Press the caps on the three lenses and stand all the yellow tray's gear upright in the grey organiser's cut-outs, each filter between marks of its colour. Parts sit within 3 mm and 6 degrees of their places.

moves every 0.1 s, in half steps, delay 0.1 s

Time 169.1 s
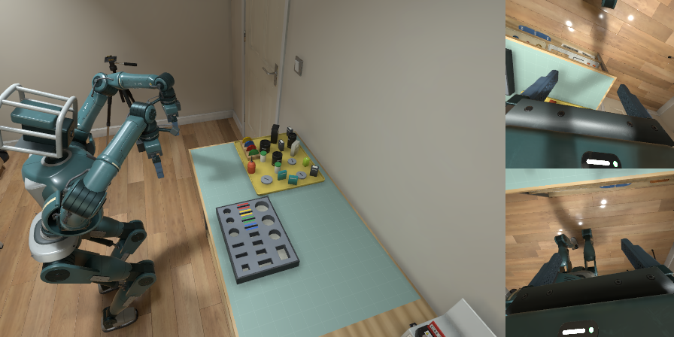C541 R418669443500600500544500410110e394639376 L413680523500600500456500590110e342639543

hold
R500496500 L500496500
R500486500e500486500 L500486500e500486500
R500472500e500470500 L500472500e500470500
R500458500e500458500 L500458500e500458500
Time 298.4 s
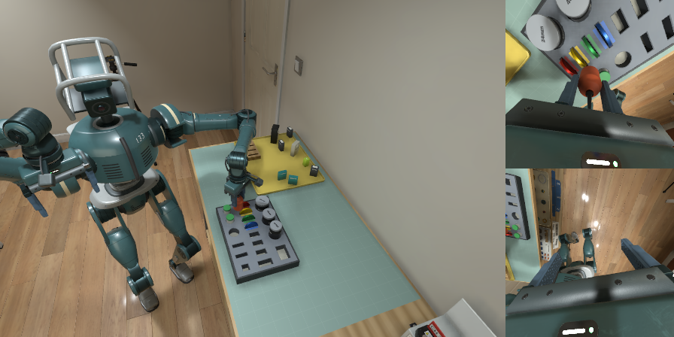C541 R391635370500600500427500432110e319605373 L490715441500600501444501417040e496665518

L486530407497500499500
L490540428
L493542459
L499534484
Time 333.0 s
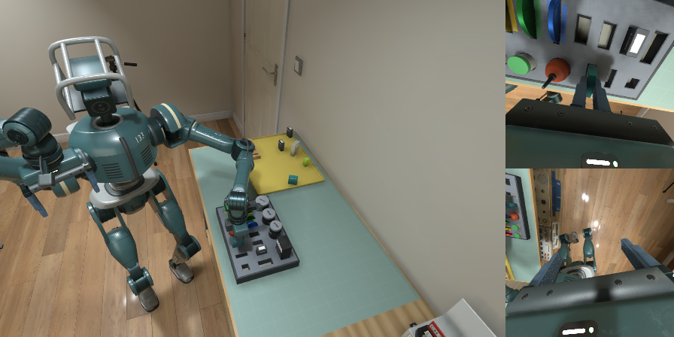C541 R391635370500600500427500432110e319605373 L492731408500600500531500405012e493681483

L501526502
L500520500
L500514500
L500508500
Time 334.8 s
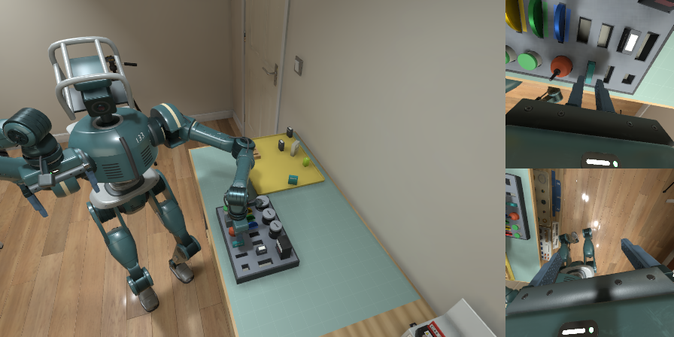C541 R391635370500600500427500432110e319605373 L492719410501600500532500405021e495675485

L529458586501498494500
L535472601503498493531
L537480607505498492500
L537488607505498492500
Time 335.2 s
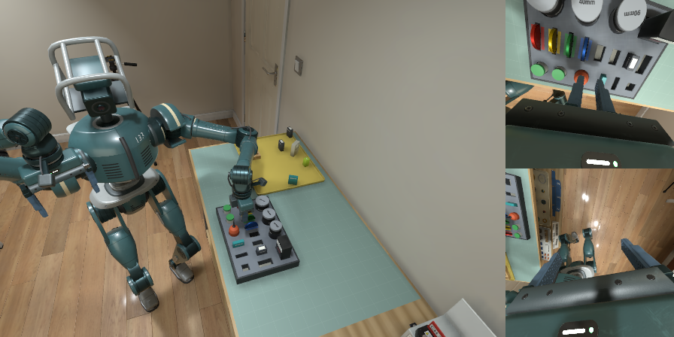C541 R391635370500600500427500432110e319605373 L498711428506600501533500406031e497672502

L538492609505498492500
L536494610505498492500
L536496610505496492500
L537498611504496491500
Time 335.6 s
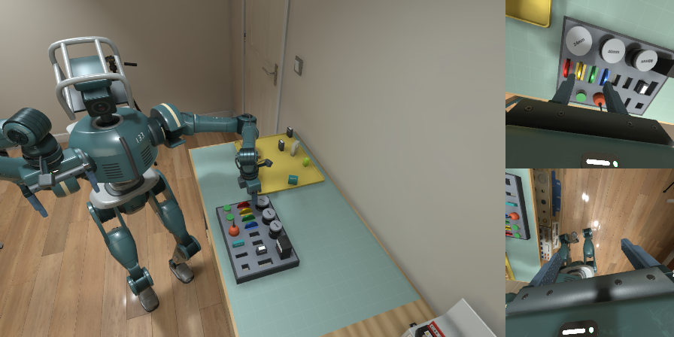C541 R391635370500600500427500432110e319605373 L506709450511599504534500406052e494669524

L538500609504498491500
L538502609505498492500
L538502609503496493500
L538504609503496493500
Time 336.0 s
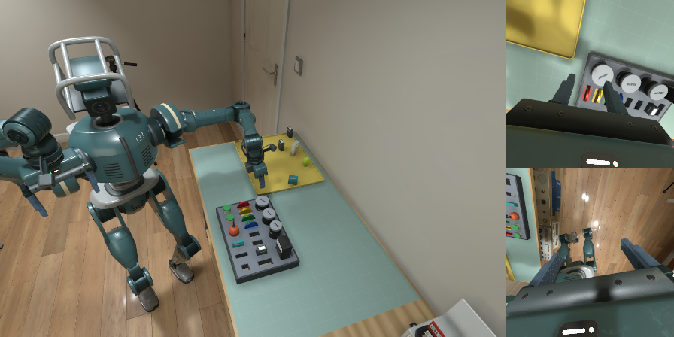C541 R391635370500600500427500432110e319605373 L514709473517598507536500407052e485664544

L538504609504498491500
L537506607505498492500
L535504608505496492500e441476561
L535506608505496492500e442480551
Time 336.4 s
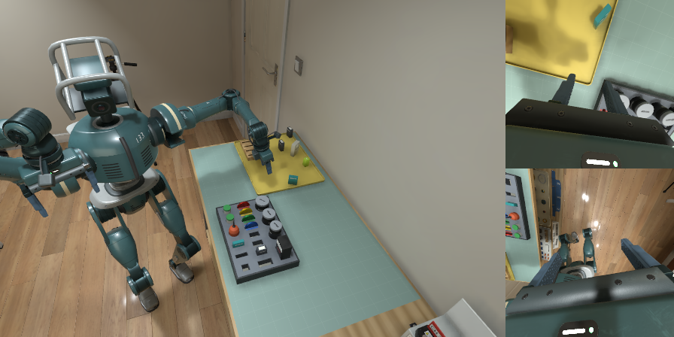C541 R391635370500600500427500432110e319605373 L522710496522597510538501408052e473658558

L538506609504498491500e442482546
L538508609504498491500
L538508609504496491500
L536510610505496492500
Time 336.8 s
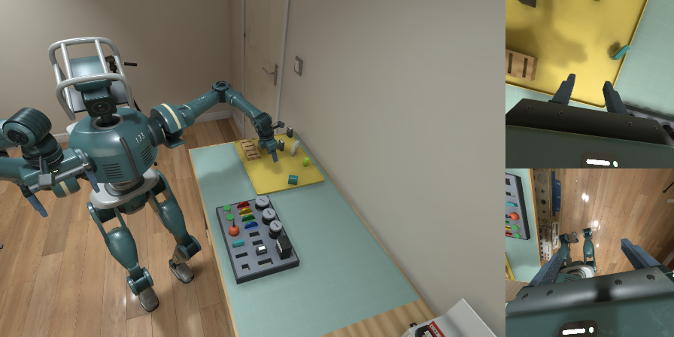C541 R391635370500600500427500432110e319605373 L530712519528595512540500408052e462654567

L536510610505498492500
L535510608505498492500
L537510607504498491500e475500513
L537512607504496491500
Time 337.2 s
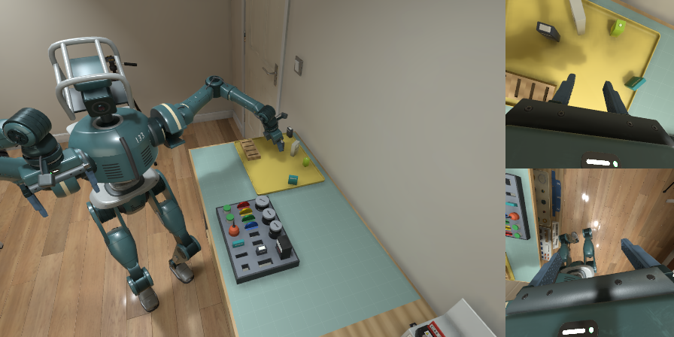C541 R391635370500600500427500432110e319605373 L538714541533593516542501409052e455651570

L538512609504496491500
L536514610506498491500
L535514608506498491500
L535514608505496492500
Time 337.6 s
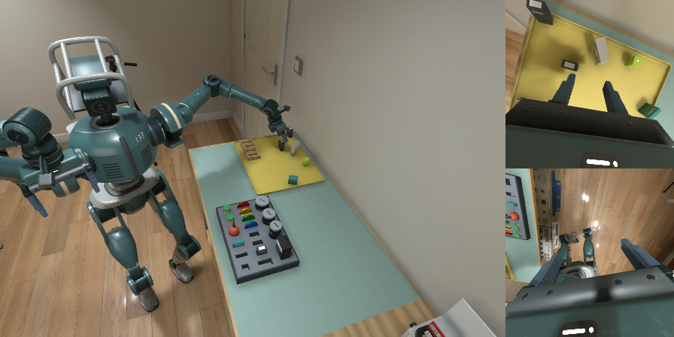C541 R391635370500600500427500432110e319605373 L545716564538590519543501410052e454652571

L537516607504496491500e514518496
L538518604504498491500e517528494
L538518604505498492500
L535520601505498492500
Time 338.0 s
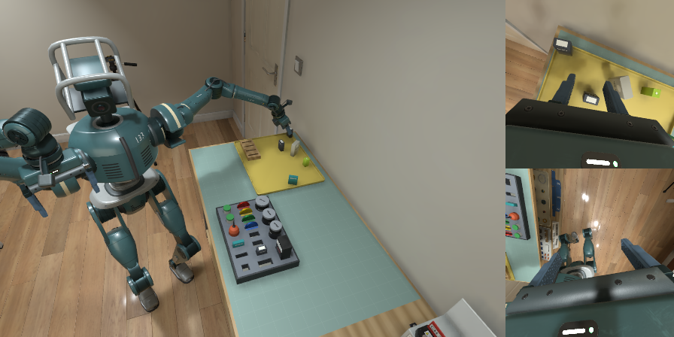C541 R391636370500600500427500432110e319605373 L553720587543588522545501411052e458656569

L533524593505498492500
L526524574505498492500
L517520546
L510514520
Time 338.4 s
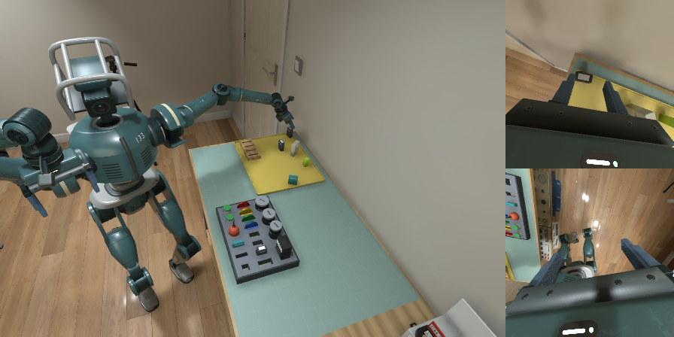C541 R391635370500600500427500432110e319605373 L559725604546585525547501412052e466661565

L504506507
hold
hold
L500514500500498500500
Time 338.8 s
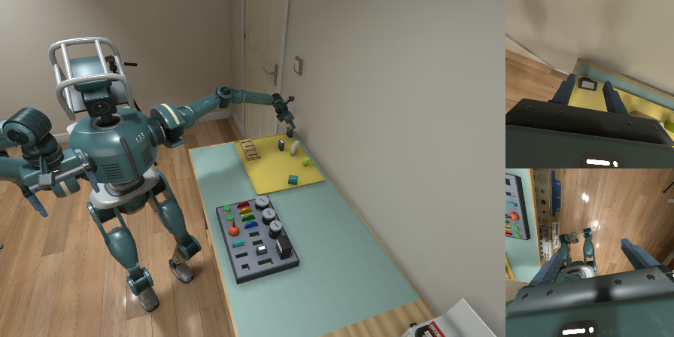C541 R391635370500600500427500432110e319605373 L560726606547585526547501412052e467662564

L500526500
L502536499
L500538500
L500530500
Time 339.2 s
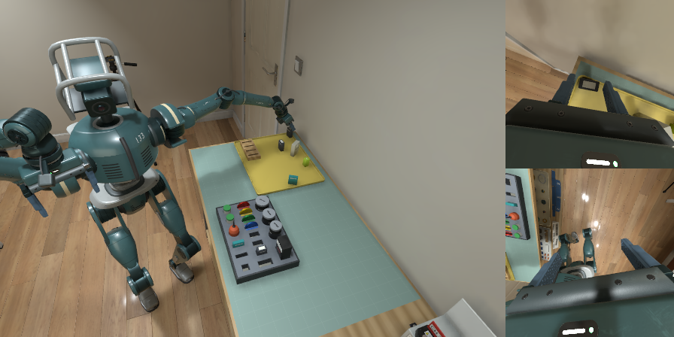C541 R391635370500600500427500432110e319605373 L560732606546585526547501412052e469664562

L500516500
L500506500
hold
hold
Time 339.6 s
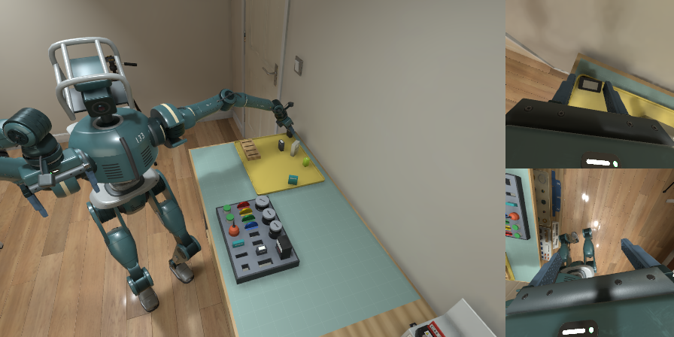C541 R391635370500600500427500432110e319605373 L560735606546585526548501412052e470664561

L500500500500500500480
hold
hold
hold
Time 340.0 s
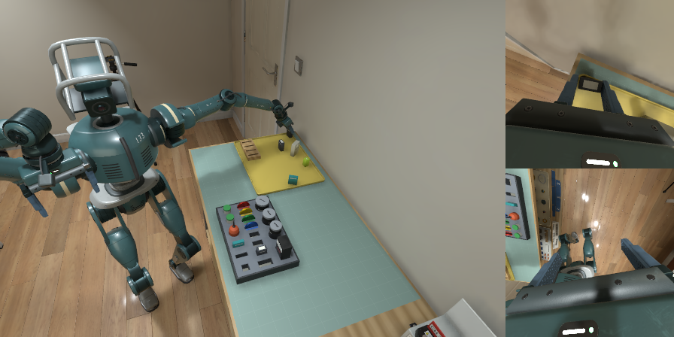C541 R391635370500600500427500432110e319605373 L560735606546585526547501412038e470664561

hold
L500500500500500500494
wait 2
L500484500
L501468497
L497456488500502500500
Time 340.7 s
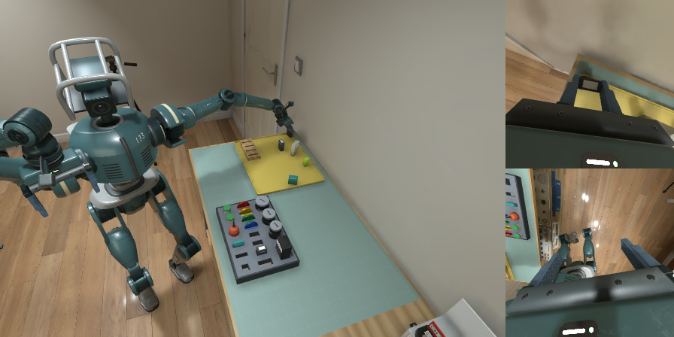C541 R391635370500600500427500432110e319605373 L560732606546585526548501412037e469663562

L492454469500508500500
L484454441500516500500e444478538
L478458410500524500500
L475464393500530500500
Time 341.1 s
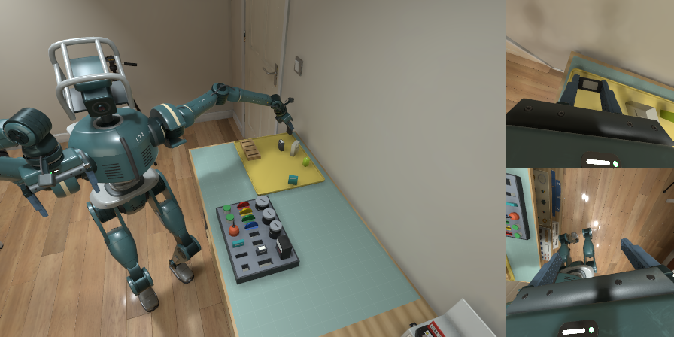C541 R391635370500600500427500432110e319605373 L557722595549585521538501408037e459658569

L470470386498532501500
L470476386498530501500
L470478386498530501500
L471480383498532501500e473492510
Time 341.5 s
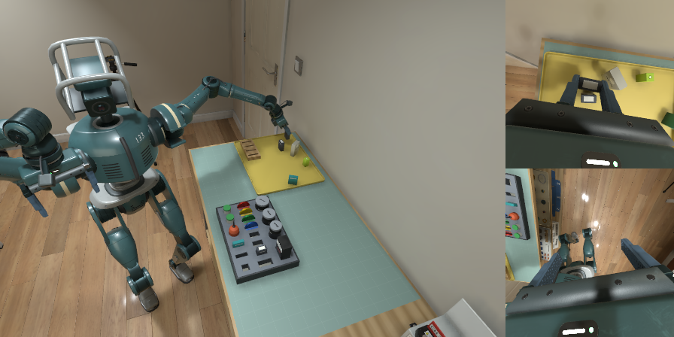C541 R391635370500600500427500432110e319605373 L551716571552585511517502402037e450652573

L471480383498532501500e481500507
L471482383498532501500
L469484384498530501500
L469484384498532501500
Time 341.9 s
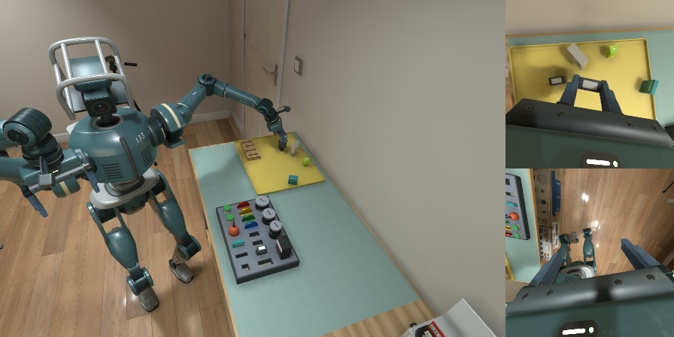C541 R391635370500600500427500432110e319605373 L545712547553585498495501400037e447651574

L469484384500532500500
L469484384500532500500e514506496
L468486383498530501500
L469486384498530501500
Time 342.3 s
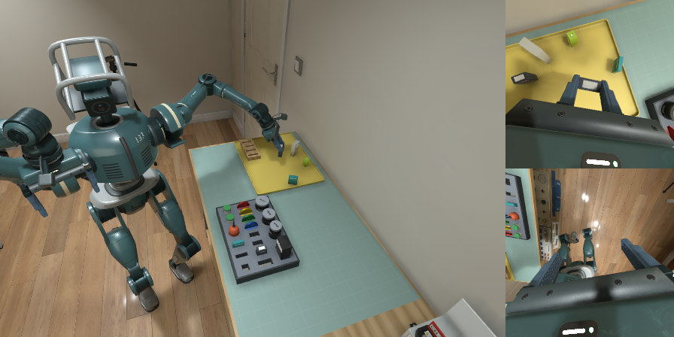C541 R391635370500600500427500432110e319605373 L539709526552585488475502403037e448651573

L468490386500532500500
L468490386500532500500
L468490386498530501500
L469490384498530501500e551518475
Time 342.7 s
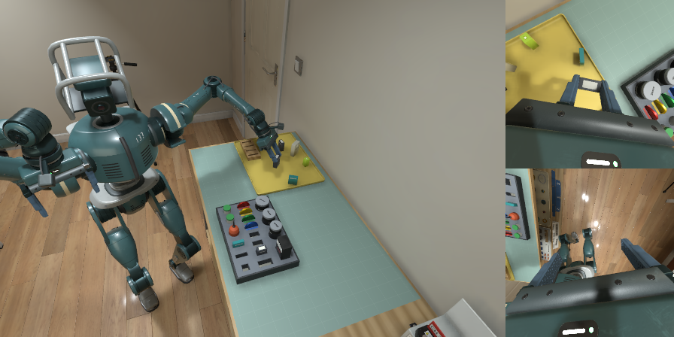C541 R391635370500600500427500432110e319605373 L531707499547585475452501412037e457653569

L469492387500532500500e554526470
L467492384500532500500
L467496384500532500500
L467498384500532500500
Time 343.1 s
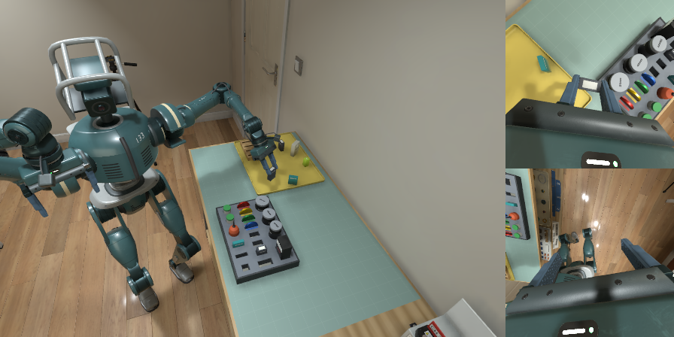C541 R391635370500600500427500432110e319605373 L524705475540585466433501425037e470658561

L467500384500532500500
L466504387498530501500
L467506388498530501500
L467510388499530498500
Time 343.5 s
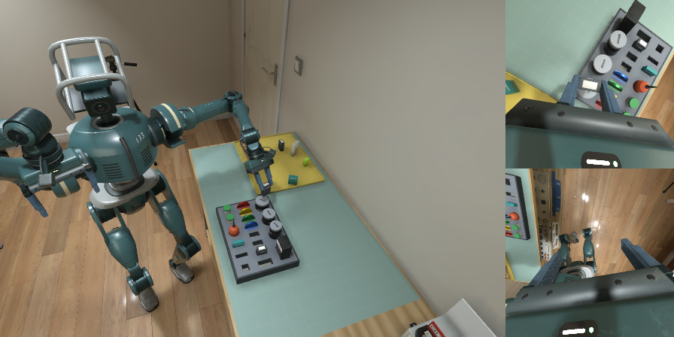C541 R391635370500600500427500432110e319605373 L517706451531585458418501442037e483663547

L466516387499530498500
L466526391500530500500
L470536396500530500500e537524413
L475554416500524500500
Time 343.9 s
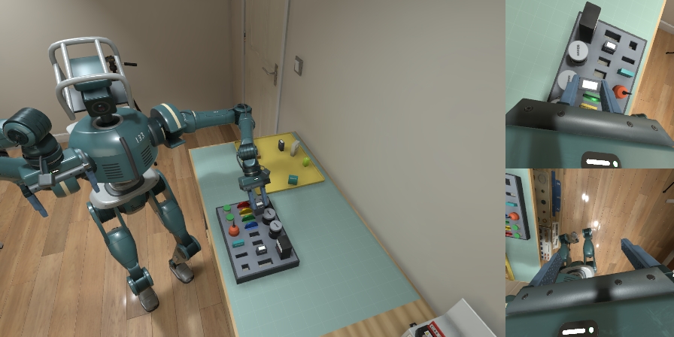C541 R391635370500600500427500432110e319605373 L510712428521585452408501461037e492669529

L481564441497516499500
L490558469498508501500
L498540489
L500520500
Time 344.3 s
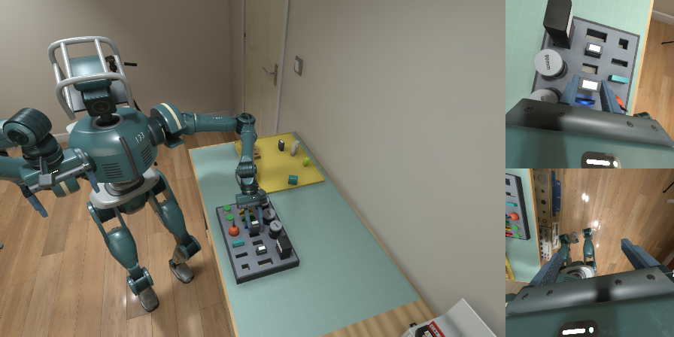C541 R391635370500600500427500432110e319605373 L508723420517585450405501469037e494673522

hold
hold
L501504502
L500510500499502498500
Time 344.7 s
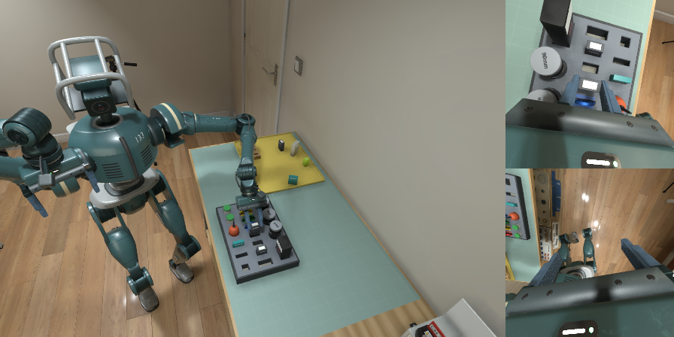C541 R391635370500600500427500432110e319605373 L508724420517585450405501468037e494674522

L500516500
L500518500
L500522500
L500526500
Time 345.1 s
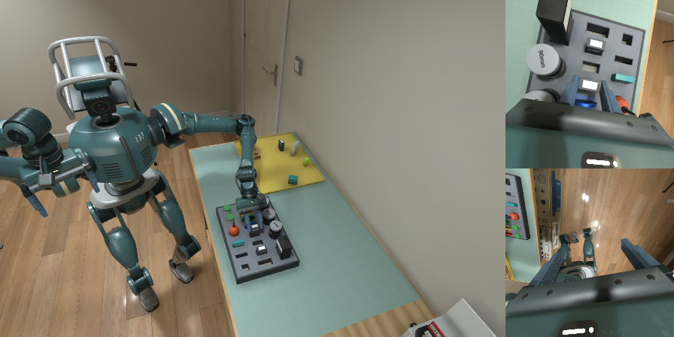C541 R391635370500600500427500432110e319605373 L508728420517585450405501469037e494675522

L500528500
L500526500
L500520500
L500514500
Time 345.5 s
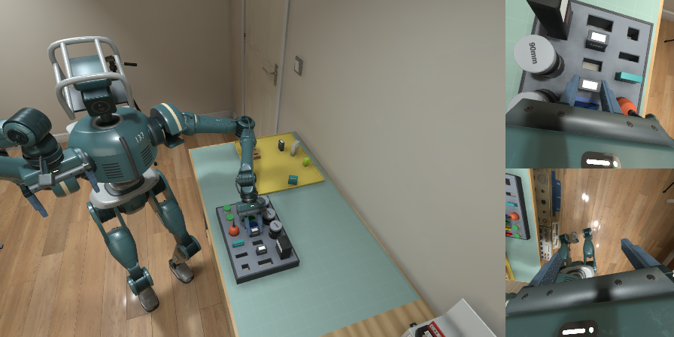C541 R391635370500600500427500432110e319605373 L508733420517585450405501469037e494677522

L500508500
hold
hold
L500500500
hold
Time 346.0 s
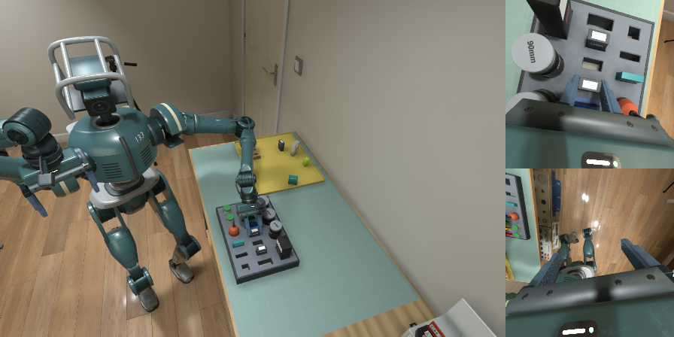C541 R391635370500600500427500432110e319605373 L508733420517585449405501469037e493677522

hold
hold
L500500500500500500509
hold
L500502500
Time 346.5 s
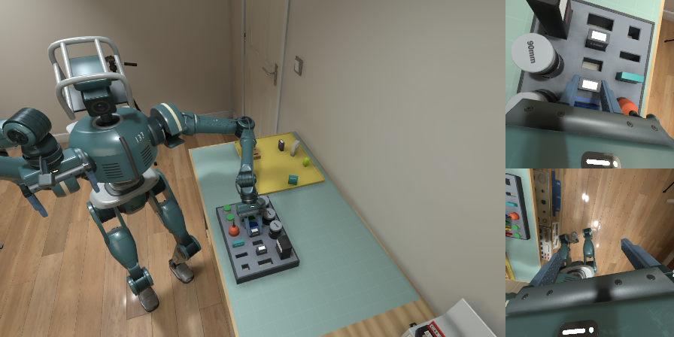C541 R391635370500600500427500432110e319605373 L508733420517585450405501469038e493677522

L500504500
L500506500
hold
L501506502503498501500
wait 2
L500506500500500500504
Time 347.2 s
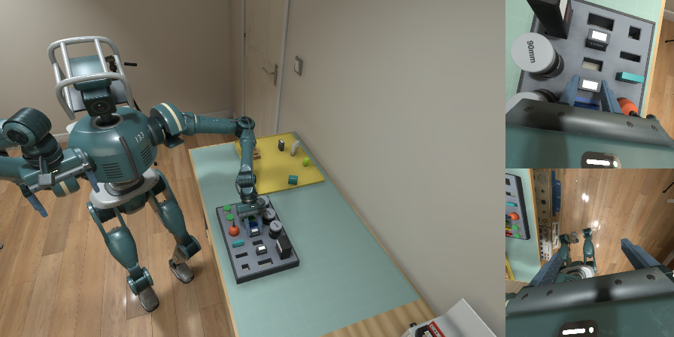C541 R391635370500600500427500432110e319605373 L508733420518585450405501469038e494677521

hold
hold
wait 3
L499492503
L499478503501500502500
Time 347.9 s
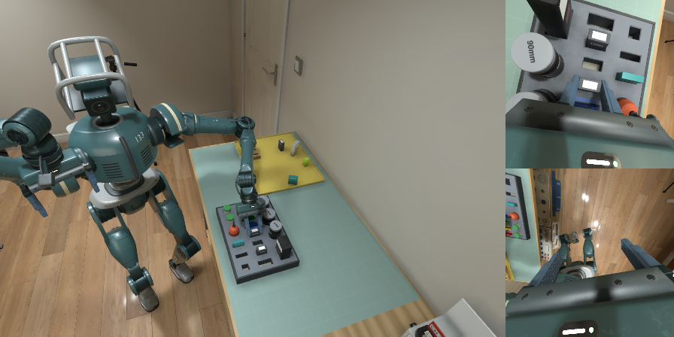C541 R391635370500600500427500432110e319605373 L508733420518585450405501469037e494677521

L500456500
L500446500
L500460500
hold
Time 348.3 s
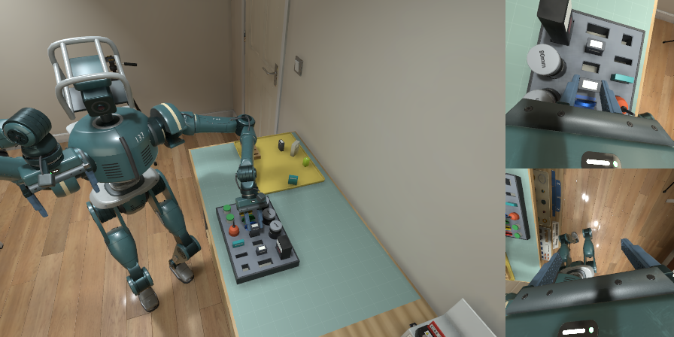C541 R391635370500600500427500432110e319605373 L508724420517585450405501469037e494674522

hold
hold
L500492500
L500484500
L500482500506500501500
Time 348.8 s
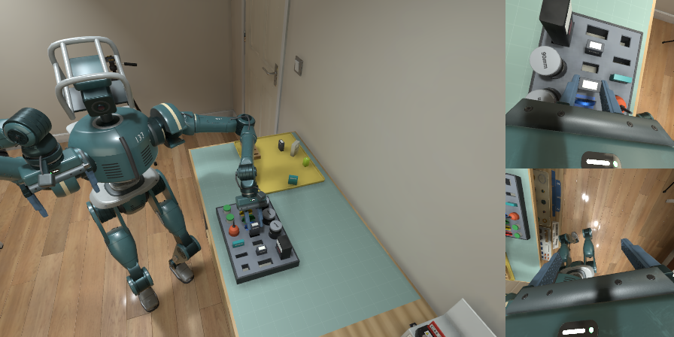C541 R391635370500600500427500432110e319605373 L508723420517585450405501469037e494674522

L500490500509500504500
L501498497509500504500
L500506500506500501500
L500506500
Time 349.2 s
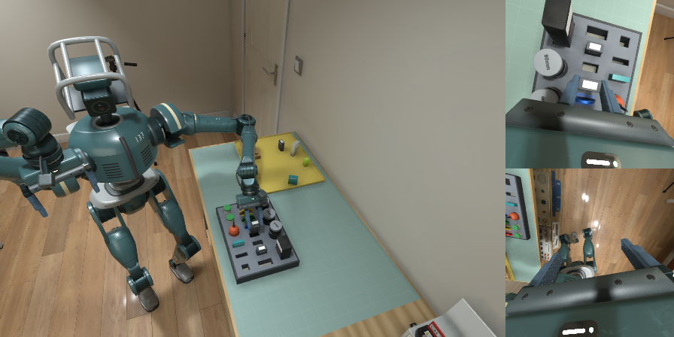C541 R391635370500600500427500432110e319605373 L508722420515588455405501469037e495674519

hold
hold
hold
L500490500
L500482500497500499500
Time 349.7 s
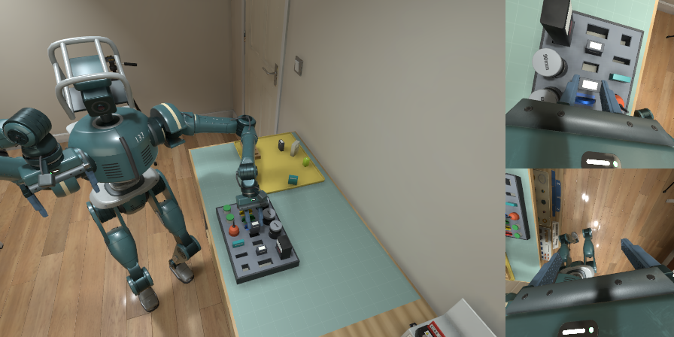C541 R391635370500600500427500432110e319605373 L508722420516588455405501469037e495674519

L500482500492500498500
L500490500488500496500
L500496500485500495500
L500498500486500497500
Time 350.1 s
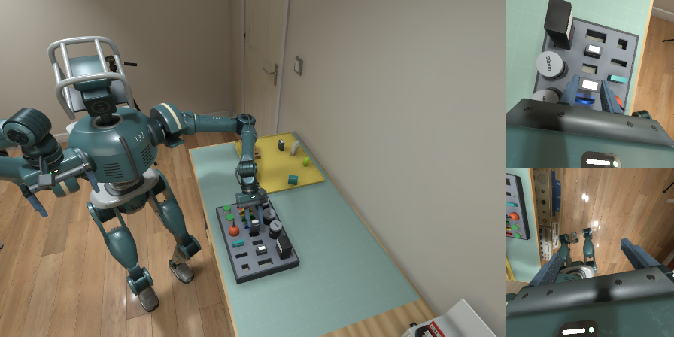C541 R391635370500600500427500432110e319605373 L508719420517585450405501469037e494673523

L499504498489500498500
L499506498493500497500
L500504500496500498500
hold
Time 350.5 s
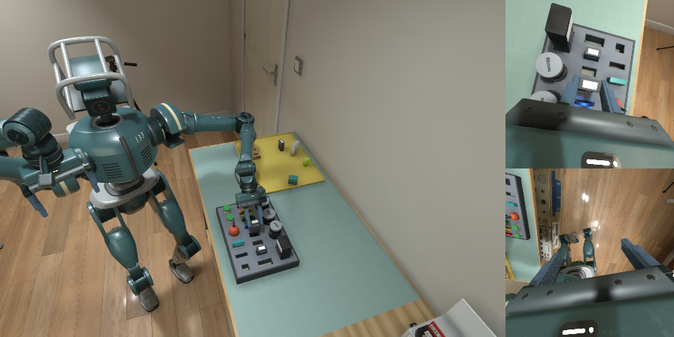C541 R391635370500600500427500432110e319605373 L508720420519581444405501469037e493674525

hold
hold
L499502498
L499506498497500499500
L500510500494500499500
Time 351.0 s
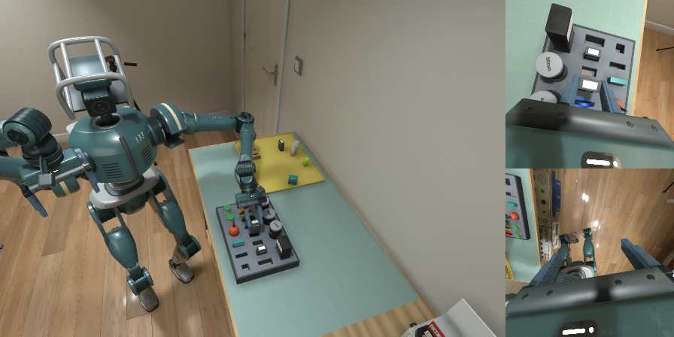C541 R391635370500600500427500432110e319605373 L508720420519581444405501469037e493674525

L500512500494500499500
L500512500
L500512500
L500512500
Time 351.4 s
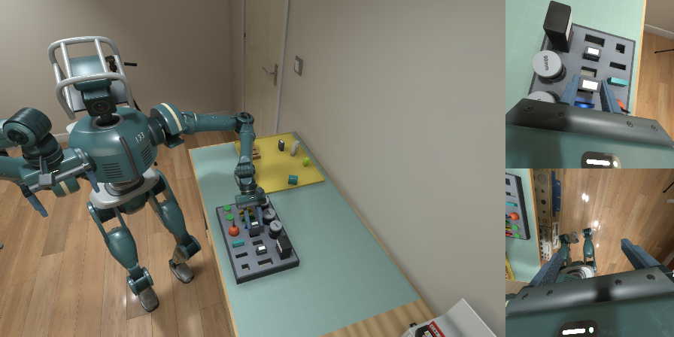C541 R391635370500600500427500432110e319605373 L508723420520579441405500469037e493675526

L500512500
L500512500
L500512500
L500512500
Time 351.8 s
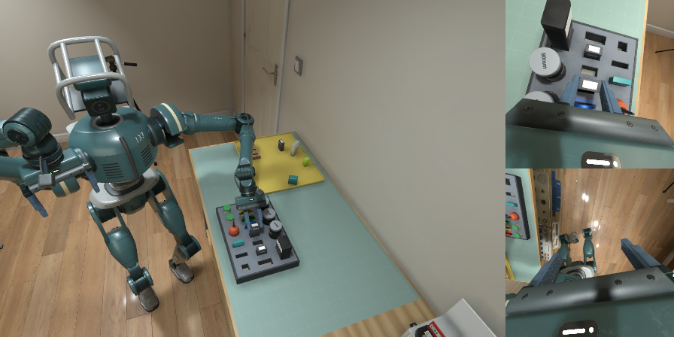C541 R391635370500600500427500432110e319605373 L508725420520579441405501469037e492675526

L500512500
L500516500
L500500500
L500500500501500502500
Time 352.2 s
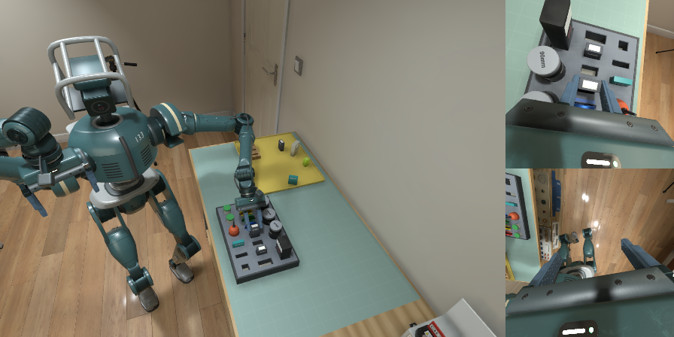C541 R391635370500600500427500432110e319605373 L508726420520578441405501469038e492676526

hold
L500500500
hold
hold
L501510502
